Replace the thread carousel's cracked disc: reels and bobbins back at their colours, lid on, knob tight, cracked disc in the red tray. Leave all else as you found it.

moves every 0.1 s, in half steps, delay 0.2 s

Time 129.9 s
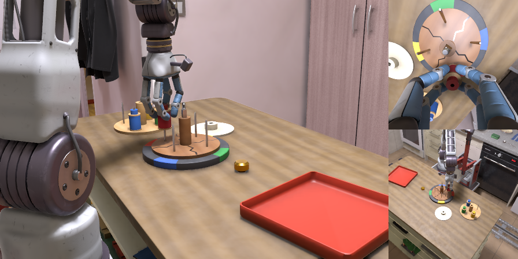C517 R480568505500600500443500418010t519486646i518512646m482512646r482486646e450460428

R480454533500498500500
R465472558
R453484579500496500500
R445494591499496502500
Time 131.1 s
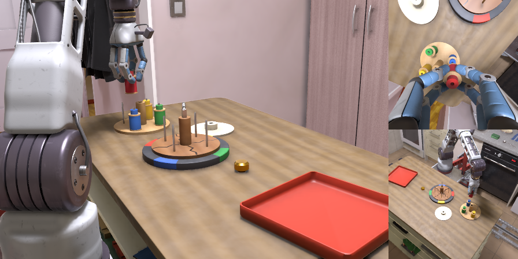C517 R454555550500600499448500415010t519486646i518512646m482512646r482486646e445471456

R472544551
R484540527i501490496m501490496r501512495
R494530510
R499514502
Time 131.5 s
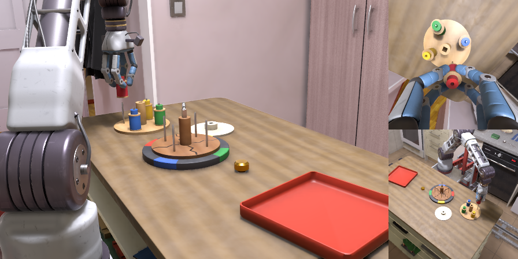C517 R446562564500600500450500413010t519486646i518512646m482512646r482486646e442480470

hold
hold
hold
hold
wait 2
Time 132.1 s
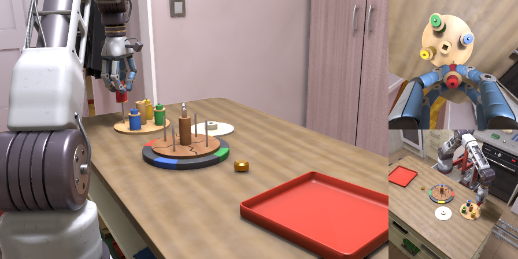C517 R445565564500600500450500413010t519487646i518512646m482512646r482486646e442482472

R501504498
R501510498
R500514500
Ri501490497m501490497r501512495
R500504500i501490497m501490497r501512495
Rt499507497i501490496m501490496r501512495
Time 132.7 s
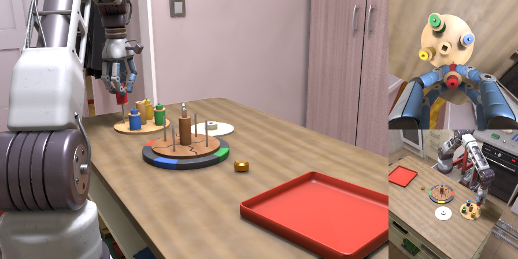C517 R445567564500600500450500413010t519487646i518512646m482512646r482486646e442482472

hold
Ri501490496m501490496r501512495
R500508500i501490496m501490496r501512495
R500518500i501490496m501490496r501512495
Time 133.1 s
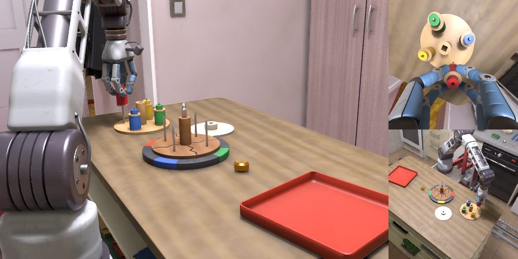C517 R445567564500600500450500413010t519487646i518512646m482512646r482486646e442482472

R500534500i501490496m501490496r501512495
R500548500i501490496m501490496r501512495
R502552501i501490496m501490496r501512495
R502544501i502490496m501490496r501512495
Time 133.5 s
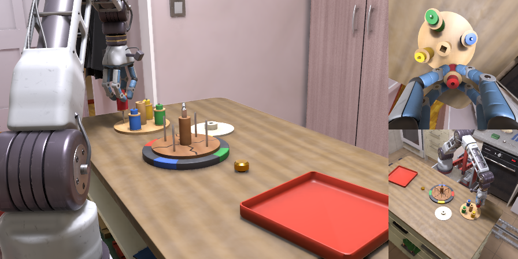C517 R445573564500600500450500413010t519487646i518512646m482512646r482486646e442483473

R500532500i502490496m502490496r502512495
R500520500t499505497i501492497m501493497r501509496
R500510500t500502499i500497499m500497499r500503499
Rt500499500i500501500m500501500r500499500
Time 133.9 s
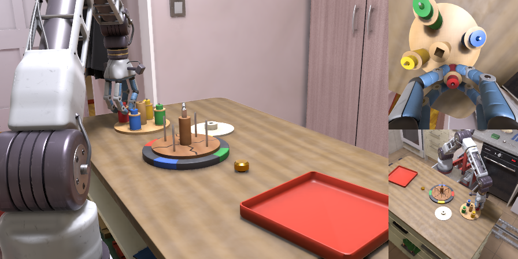C517 R446581564500600500450500413010t519487646i518512646m482512646r482486646e442485476

hold
Rt500499500i500501500m500501500
Ri500501500m500501500r500499500
Rt500497500i500503500m500503500r500497500
Rt499493500i500508500m500508500r500493500
Rt499493500i500508500m500508500r500493500
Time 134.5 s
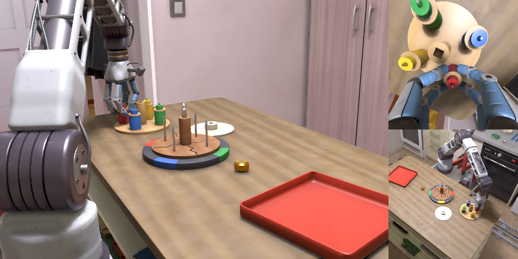C517 R446582564500600500450500413015t519484646i518515647m482514646r482484646e442485476

Rt499497500i500505500m500505500r500496500
Rr500499500
hold
R500494500
R500484500
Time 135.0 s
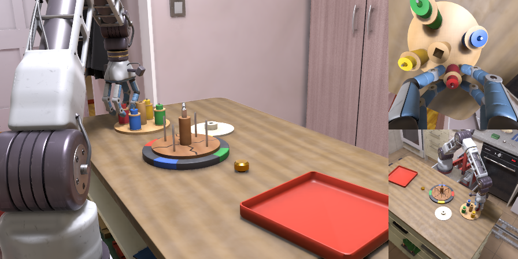C517 R446582564500600500450500413028t518478646i518522647m482522646r482477646e442485476

R500464500
R500440500
R504420493500502500500
R513408482500506500500
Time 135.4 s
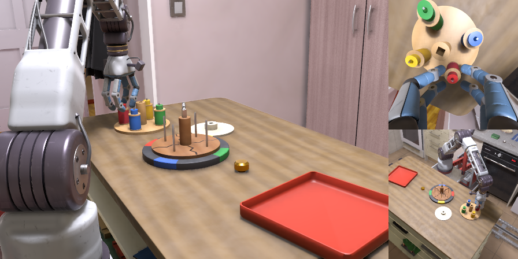C517 R446577564500600500450500413028t518478646i518522647m482522646r482477646e442484475

R526412464500510500500t500502500i500498500m500498500r500502500
R541428443498516499500t500501500i500496499m500496499r500503499
R553448427497520501500t500505499i500491498m500491498r500508498
R560466419499522502500t500501501i500499501m500500501r500501501
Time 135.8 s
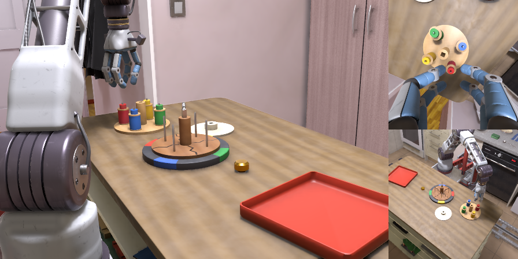C517 R449560560500600501446501416027t518479646i518522647m482522646r482478646e443478467

R563480414500522500500t500501500i500498500m500498500r500502500
R564490413498524499500t500498501i500503501m500504501r500498501
R564496413498524499500
R564498413500524500500
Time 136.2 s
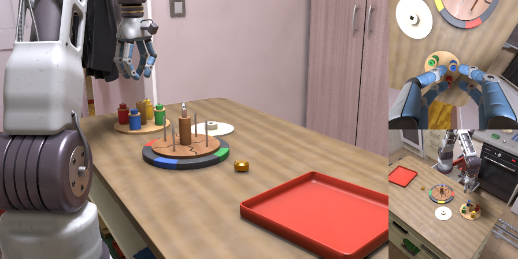C517 R463551541500600500432500427020t518481646i518517646m482517646r482482646e447468451

R565498411500522500500
R564500413498524499500i500501500
R564502413498524499500
R564502413498524499500
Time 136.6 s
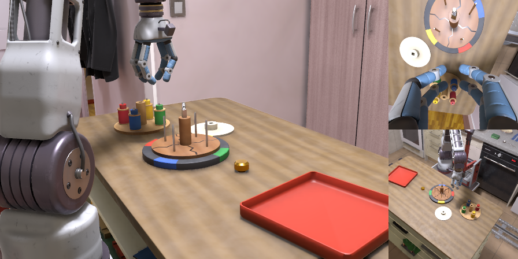C517 R475551524499600501421500438023t518480647i518519647m482520646r482481646e449462436

R559508421498522499500
R549518434498518499500
R535526453498512499500
R517526475
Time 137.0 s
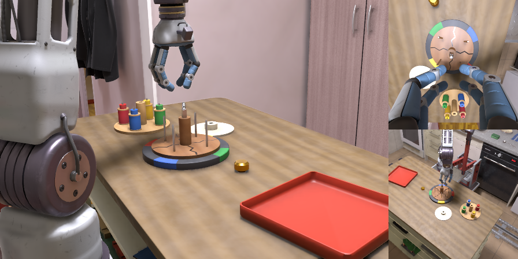C517 R490552503500600500411500455024t518480647i518520647m482520646r482481646e450459424

R507518492500502500500
R502508497
hold
hold
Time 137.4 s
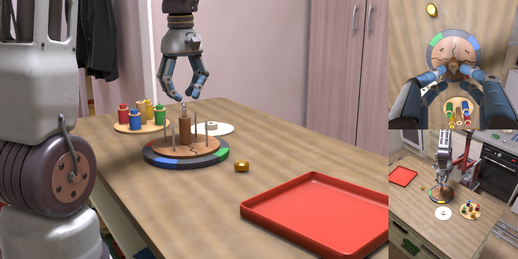C517 R493557498500600500409500459024t518480647i518520647m482520646r482481646e450459422

hold
R499508502
R498518503
R499534502
R500548500
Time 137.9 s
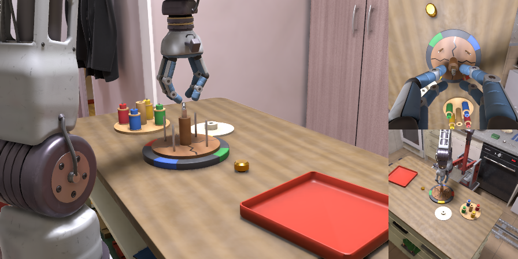C517 R493558498500600500409500459024t518480647i518520647m482520646r482481646e450459422

R502556501
R502552501t500502500i500498500m500499500r500501500
R500540500t500505500i500495500m500496500r500504500
R500524500501500498500t500505500i500495500
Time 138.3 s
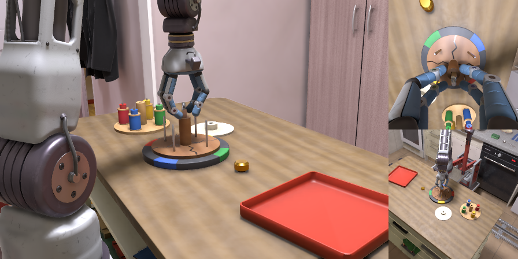C517 R493569499500600500409500459024t518480647i518520647m482520646r482481646e452460426

R500512500t500505500i500495500m500496500r500504500
Rt500505500i500495500m500495500r500504500
Rt500505500i500495500r500504500
Rt500505500i500498500m500495500r500504500
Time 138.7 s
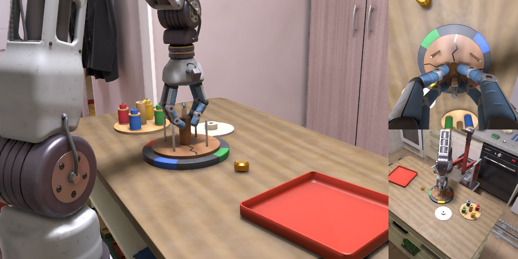C517 R493573498500600500409500459012t518486647i518514647m482516646r482485646e454461428

Rt500505500i500501500m500495500r500504500
Rt500500499m500495500r500504500
Rt500499500m500501500r500504501
Rm500501500r500504501
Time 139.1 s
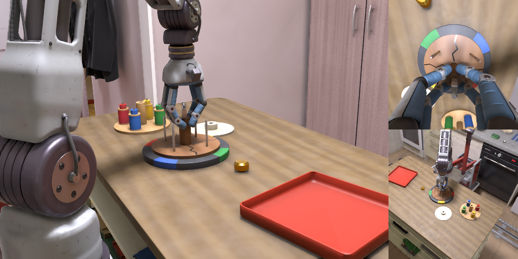C517 R493573498500600500409500459006t518491647i518513647m482511647r482489646e454461428

Rr500505500
Rt500506498i500491497m500490497r500507497
R500498500t500511495i500484493m500483493r500512493
R500488500t500512494i500482492m500482491r500515491
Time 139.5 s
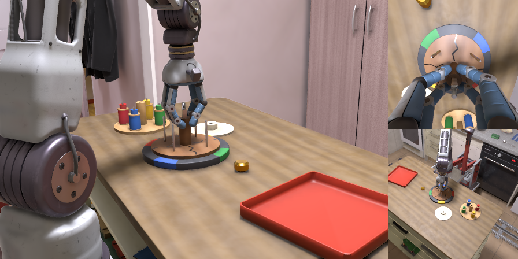C517 R493573499500600500409500459008t518490647i518514647m482512647r482493647e454461428

R500474500t500511495i500483493m500483492r500515492
R500452500t499510495i500484492m500483491r500516491
R500434500t499510495i500483492m500482491r500517491
R500424500
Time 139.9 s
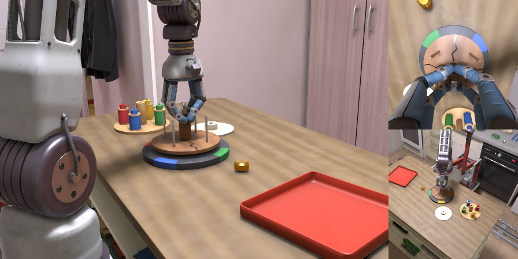C517 R493570498500600500409500459000t519495645i518508645m482507645r482495646e453460427

R500422500
R500422500
R500426500
R500434500
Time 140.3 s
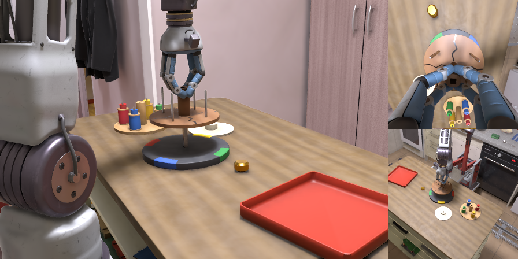C517 R493553498500600500409501459000t519495645i518508645m482506645r482495646e450459421

R504444493500504500500
R527460463500510500500
R551474430500514500500
R564486413499516502500
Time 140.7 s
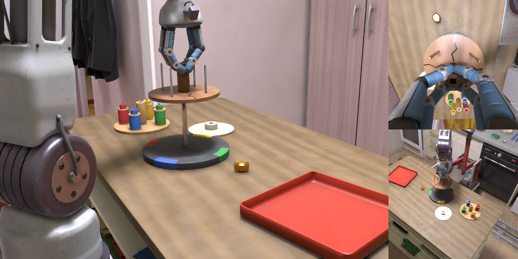C517 R494540497501600501408501461000t519495645i518508645m482506645r482495646e447458417

R565494411498518499500
R565500411498518499500
R564500410498518499500
R566500409498518499500
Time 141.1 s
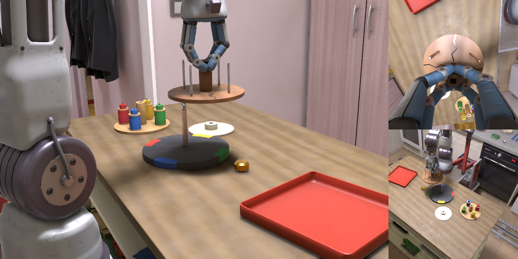C517 R508537478500600500404500473000t519495645i518508645m482506645r482495646e445457410

R566498409498520499500
R565500411498520499500
R565502411498518499500
R565504411498518499500
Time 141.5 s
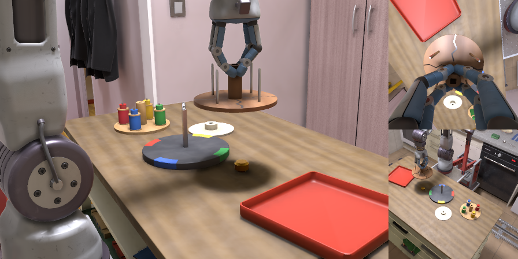C517 R522537459500600500401500487000t519495645i518508645m482506645r482495646e444457407

R565508411498518499500
R565516411498518499500
R566524414498518499500
R562534416498518499500
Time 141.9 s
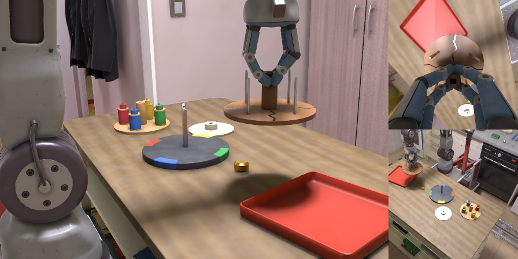C517 R535539439500600500400500500000t519495645i518508645m482506645r482495646e448457407

R559548421498518499500
R553564431498516499500
R544576442498512499500
R528580461499508497500
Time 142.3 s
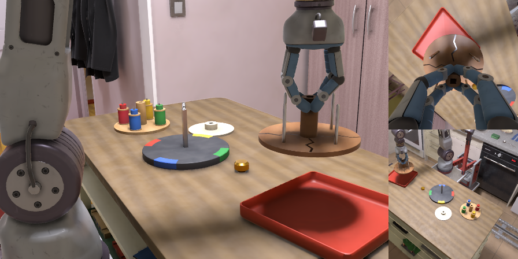C517 R549547421500600500401500514000t519495645i518508645m482506645r482495646e457458407

R516576477
R507556492500502500500
R504534498
R500514500
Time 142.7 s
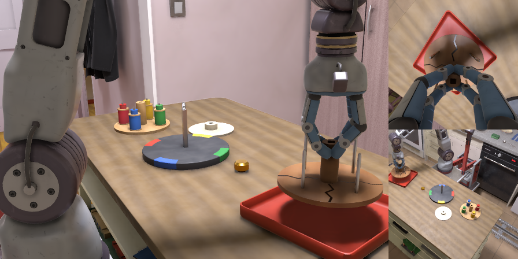C517 R554564414500600500402500519000t519495645i518508645m482506645r482495646e468461406

hold
hold
hold
R499508502
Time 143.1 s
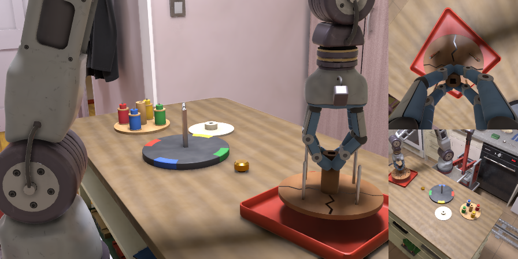C517 R554567414500600500402500519000t519495645i518508645m482506645r482495646e470461406

R499520502
R499536502
R499542502
R502534501
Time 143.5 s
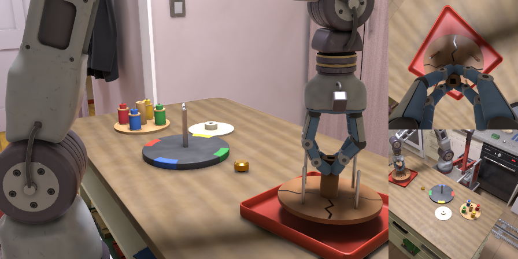C517 R554570414500600500402500519000t519495645i518508645m482506645r482495646e471462406

R500522500
Rt499504497i500490495m500490494r500510494
R500502500t499493500i500502499m500503499r500496499
Rt499486502i500511501m500513501r500487501
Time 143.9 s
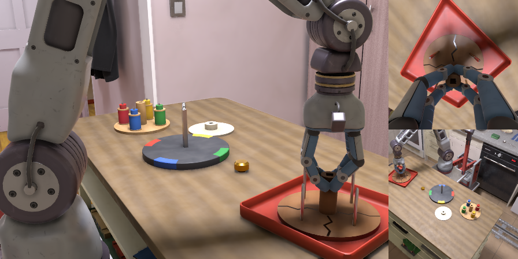C517 R554577414500600500402500519000t519495645i518508645m482506645r482495646e475463407

Rt499486502i500513502m500515502r500485501
Rt499488502i500512502r500486502
Rt500496501i500505501m500505501r500494501
R500498500t500500501i500501500m500501500r500499500
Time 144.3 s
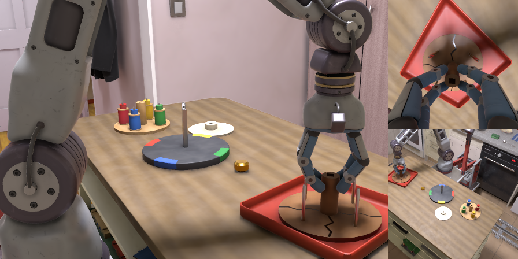C517 R554577414500600500402500519021t519481646i518518646m482518646r482482646e475463407

R500490500t500502500
R500476500
R500454500r500501500
R496434502
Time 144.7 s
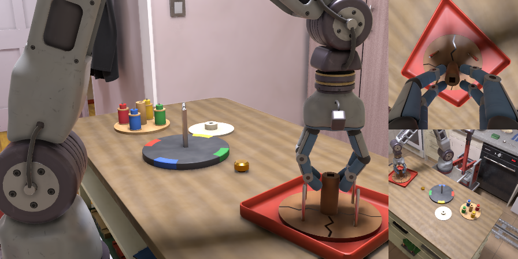C517 R554576414500600500402500519025t518480647i518521647m482520646r482479646e474463407

R484428523
R469434547
R456452569
R446470582
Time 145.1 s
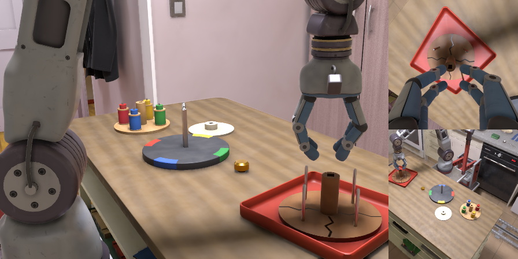C517 R552562417500600500402500519025t518480647i518521646m482520646r482480646e467461407

R441486591
R441494591
R443500592
R441500591
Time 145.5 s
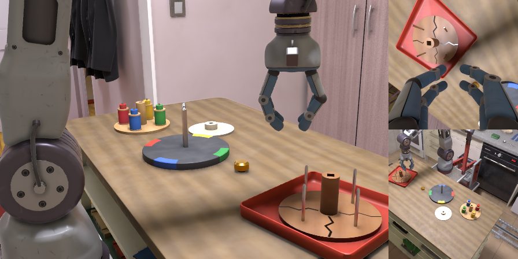C517 R540556435500600499402501519025t518480647i518520646m482520646r482480646e457458409

R441500591
R441500591
R441502591
R441500591
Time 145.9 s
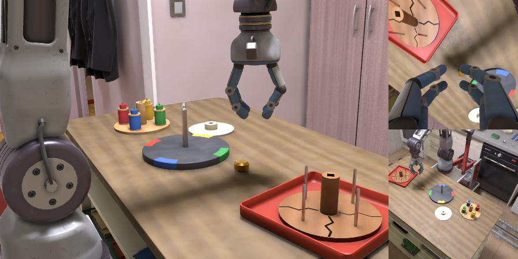C517 R527556455501600499402501519025t518480647i518520646m482520646r482480646e452458410

R443500592
R441500591
R441502591
R441500591
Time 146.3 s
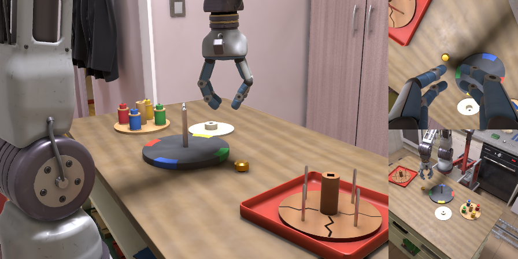C517 R516556473501600499402501519025t518480647i518520646m482520646r482480646e451458414

R441500591
R441500591
R441502591
R441502591
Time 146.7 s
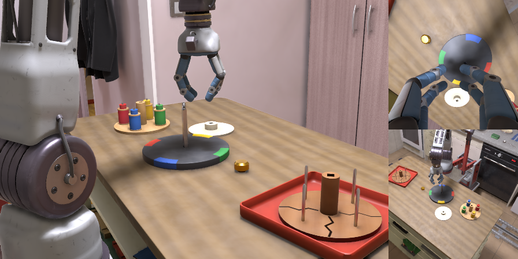C517 R502556495501600499402501519025t518480647i518520646m482520646r482480646e452459421

R441500591
R442500589
R442500589
R441500591
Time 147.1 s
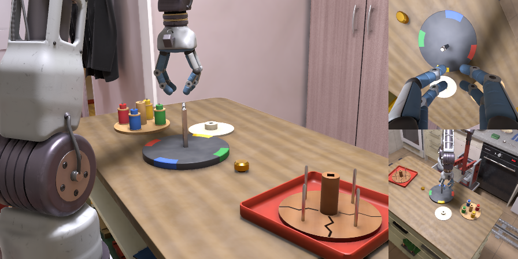C517 R489556515501600499402501519025t518480647i518520646m482520646r482480646e453462432

R441500591
R441500591
R443502592
R442508589
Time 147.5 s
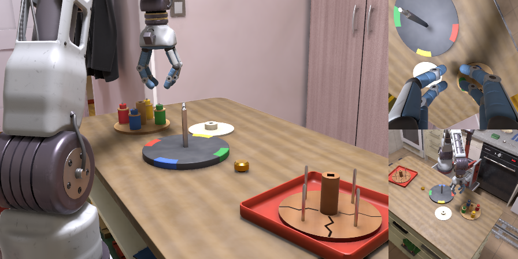C517 R476556535501600499402501519025t518480647i518520646m482520646r482480646e452466445

R444520585
R447532580502498501500
R460546562
R474554540
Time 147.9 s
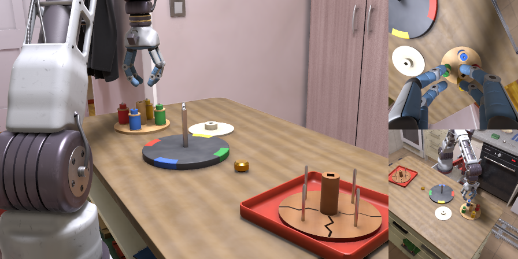C517 R464559554501600499402501519025t518480647i518520646m482520646r482480646e449474461

R488546521
R495530509
R499514502
hold
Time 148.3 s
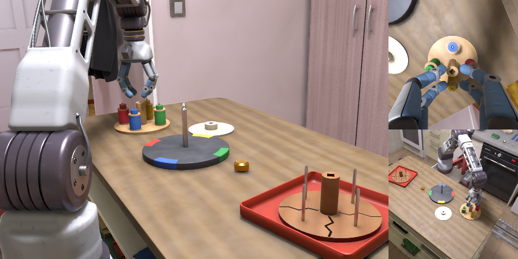C517 R459569562501600499402501519025t518480647i518520646m482520646r482480646e448481471

R501500498
hold
hold
hold
